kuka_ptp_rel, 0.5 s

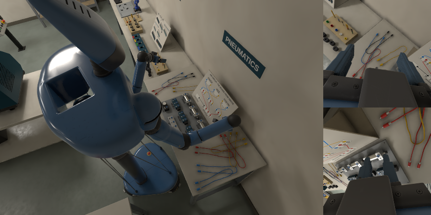R joints 19 20 90 21 -106 25, 557 -301 1015, 15 30 -94, -58 -74 -33, 26. L joints 20 5 140 0 -95 0, 503 370 1218, 72 26 -64, 34 -94 0, 94. Torso joints 816. Base. Camera -39 -603 2134, 26 51 -82, 82 -57 -10

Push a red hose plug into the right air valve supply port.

R: PTP_REL {A1 5.79, A2 4.00, A3 -10.61, A4 12.36, A5 0.34, A6 21.03}
